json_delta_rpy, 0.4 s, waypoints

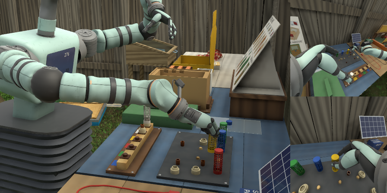R 742 -176 942, 30 60 -74, 90 -44 0, 9, tips 12 24 105, 13 55 106, 6 37 57. L 482 87 1185, -9 -78 -62, -99 2 13, 81, tips 13 10 103, 18 -89 104, 3 -89 105. Base. Camera 927 -1177 1351, -35 89 -29, 93 36 0

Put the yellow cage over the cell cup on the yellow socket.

{"right": {"position": {"x": -95.4, "y": 22.9, "z": 19.0}, "rotation": {"roll": 0.3, "pitch": 0.1, "yaw": 4.4}, "grip": 0.00, "thumb": {"thumb_x": 0.5, "thumb_y": 8.6, "thumb_z": -1.9}, "index": {"index_x": 1.1, "index_y": -8.7, "index_z": -2.1}, "middle": {"middle_x": 0.0, "middle_y": -0.1, "middle_z": -1.6}}, "left": {"position": {"x": -0.9, "y": -0.6, "z": 0.4}, "rotation": {"roll": 0.1, "pitch": -0.1, "yaw": 0.0}}, "base": {"forward": 0.1, "left": 0.1, "turn_left": 0.0}}
